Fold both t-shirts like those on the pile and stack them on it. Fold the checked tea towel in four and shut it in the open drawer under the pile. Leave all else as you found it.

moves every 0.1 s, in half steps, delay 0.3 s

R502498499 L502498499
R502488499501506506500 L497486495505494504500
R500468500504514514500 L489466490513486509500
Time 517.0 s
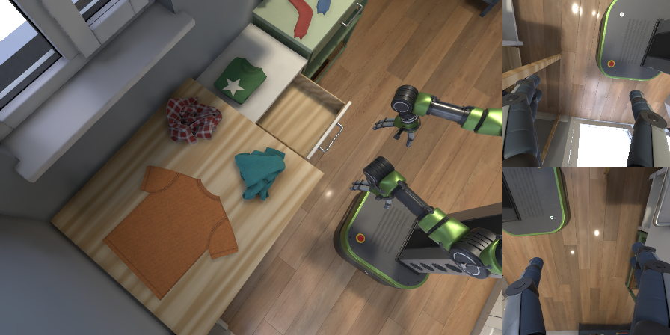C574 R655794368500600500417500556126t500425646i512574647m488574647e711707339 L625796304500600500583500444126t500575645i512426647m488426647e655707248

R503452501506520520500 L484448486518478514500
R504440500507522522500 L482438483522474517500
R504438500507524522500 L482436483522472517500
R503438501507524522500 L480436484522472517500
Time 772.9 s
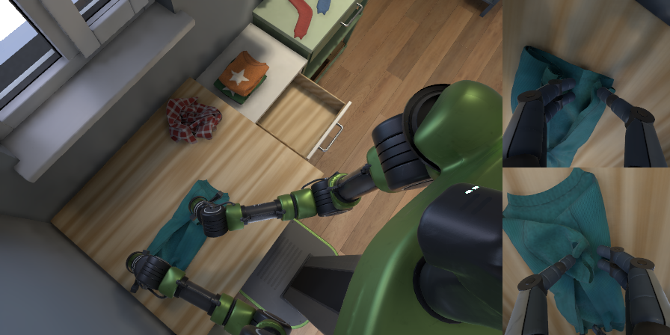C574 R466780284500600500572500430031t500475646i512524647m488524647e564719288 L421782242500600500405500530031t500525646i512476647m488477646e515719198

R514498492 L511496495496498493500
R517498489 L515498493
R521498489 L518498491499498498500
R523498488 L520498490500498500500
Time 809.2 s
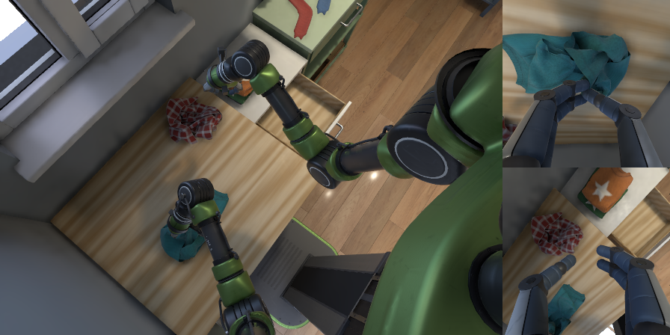C574 R484716373496597525599500516030t500476646i512523647m488523647e559697305 L451758272488599498443491419000t500503641i512496644m488496644e503700209

L492472484
L488462477503500498500
L485464472503498498500
L483474468504498495500
L478486464
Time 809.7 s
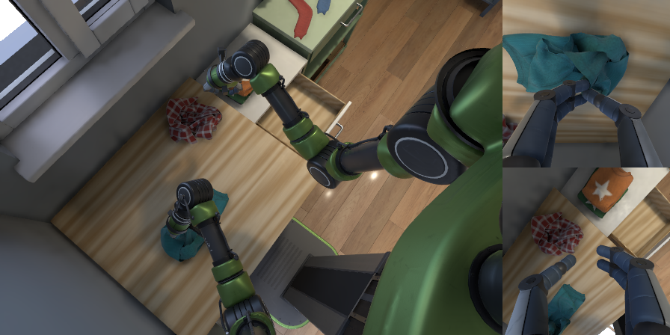C574 R484717373496597525599500516030t500476646i512523647m488523647e559697305 L450756272488599498443492419000t500503641i512496644m488496644e504700208

L473498458501500494500
L470508453501500494500
L467514447501498494500
L468518445501498494500
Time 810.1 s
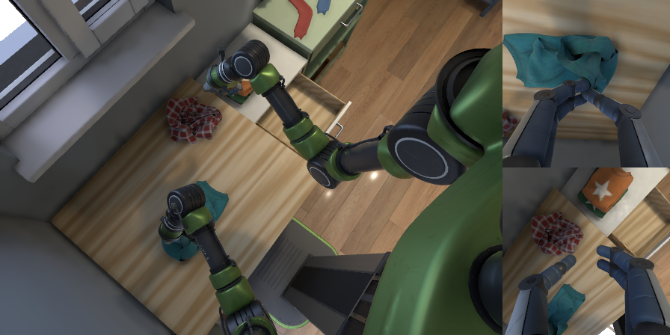C574 R484716373496597525599500516030t500476646i512523647m488523647e559697305 L448752267490600500443495418000t500503641i512496644m488496644e505700205

L468522445501498494500
L469526446501500494500
L469530451501500494500
L470534453501498494500
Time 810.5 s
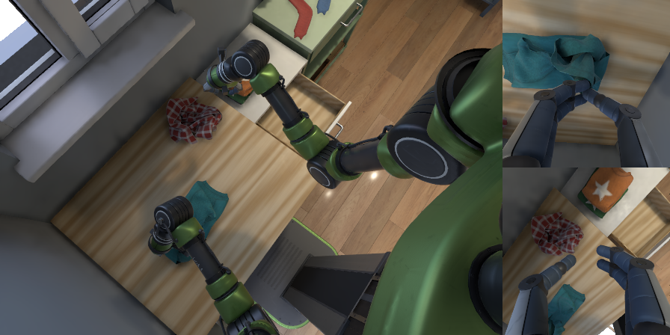C574 R484716373496597525599500516030t500476646i512523647m488523647e559697305 L441754258494600501444498417000t500504641i512496644m488496644e506700203

L474540455502498496500
L475544457502498496500
L477548460502498496500
L479548463502498496500
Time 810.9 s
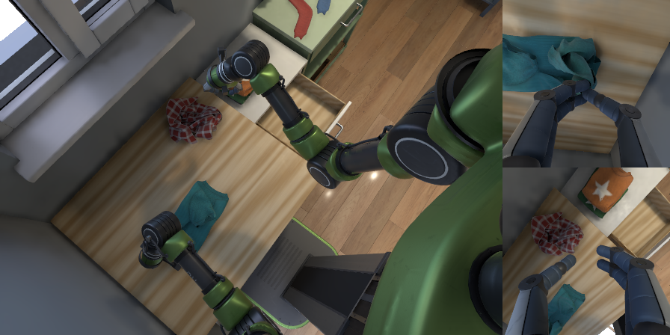C574 R484716373496597525599500516030t500476646i512523647m488523647e559697305 L436759249499600502444501417000t500504641i512496644m488496644e507700201

L480546468502498496500
L483546468502500496500
L483544473
L487544475502500499500
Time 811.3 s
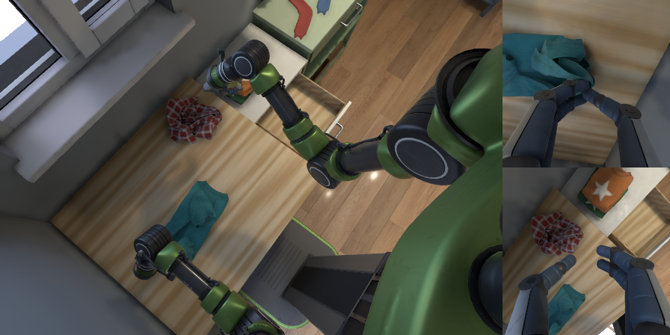C574 R484716373496597525599500516030t500476646i512523647m488523647e559697305 L431767242502600504445504417000t500504641i512496644m488496644e507700202

L489540479
L491536482502500499500
L494524487
hold
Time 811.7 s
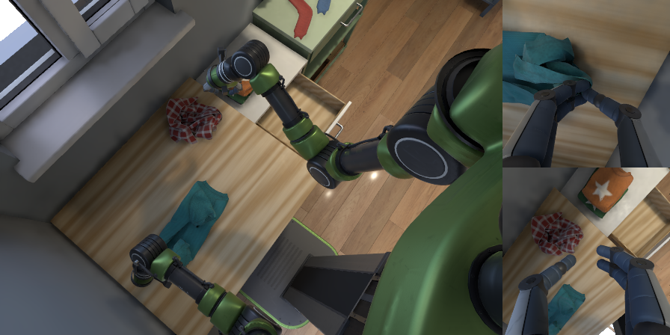C574 R484716373496597525599500516030t500476646i512523647m488523647e559697305 L428775238504600505445506417000t500504641i512496644m488496644e506700203

hold
hold
hold
hold
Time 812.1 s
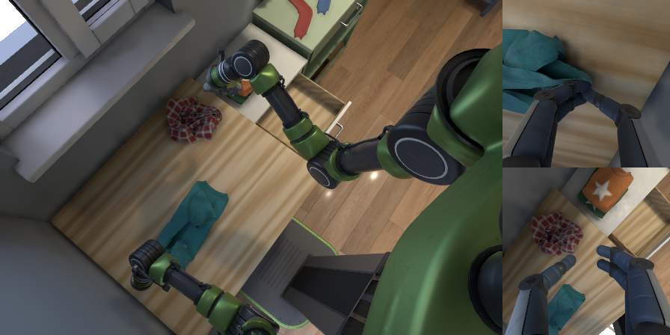C574 R484716373496597525599500516030t500476646i512523647m488523647e559697305 L427780235504600506445507417000t500504641i512496644m488496644e505700203

hold
L502502499t500488493i500511494m500511494
L502506499t500500499i500499499m500500499
Lt500515504i500486502m500486502
Lt500520505i500482503m500482503
Lt500522505i500480503m500481503
Lt500512502i500489501m500489501
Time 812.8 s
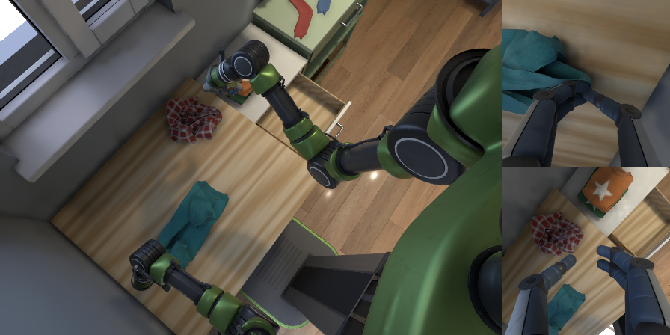C574 R484716373496597525599500516030t500476646i512523647m488523647e559697305 L427781235504600506445507417000t500504641i512496644m488495644e505700203

Lt500504500i500496500m500496500
hold
Lt500499500
hold
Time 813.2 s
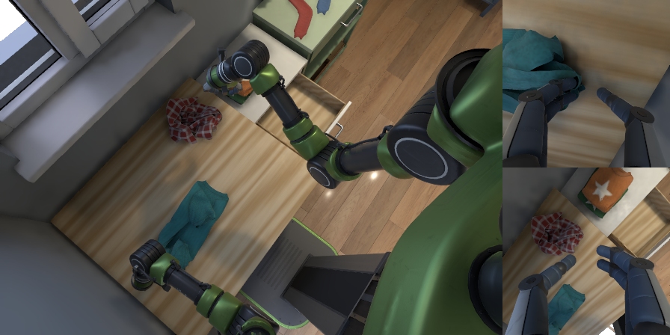C574 R484716373496597525599500516030t500476646i512523647m488523647e559697305 L427781235504600506445507417031t500525646i512476647m488477647e505700204

hold
L499486494499500503500t500509500i500491500m500491500
L494470487496500505500t500517500i500483500m500483500
L493456485494498506500t500519500i500481500m500481500
L494450487492498505500
L499444494493500504500m500493500
L504440500495502503500
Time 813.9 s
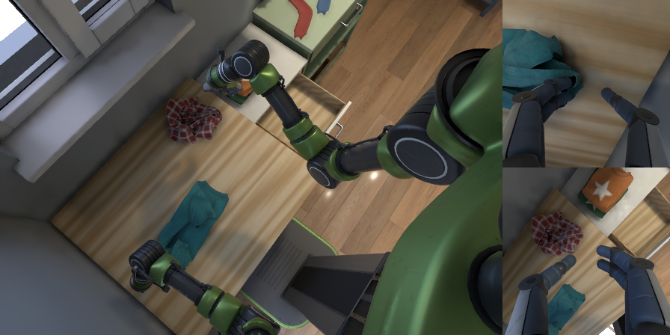C574 R484716373496597525599500516030t500476646i512523647m488523647e559697305 L426778234502600504445505417050t500535646i512467647m488467647e506700203

L514438508497504502500
L521440515498506501500
L530442521
L536444527500504500500
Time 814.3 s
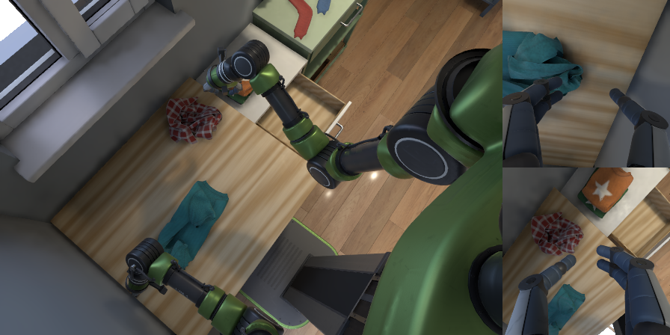C574 R484716373496597525599500516030t500476646i512523647m488523647e559697305 L425769233500600501445500416069t500544646i512457646m488457647e507700202

L538450530500504500500
L538458530
L527474521
L514486510502502499500
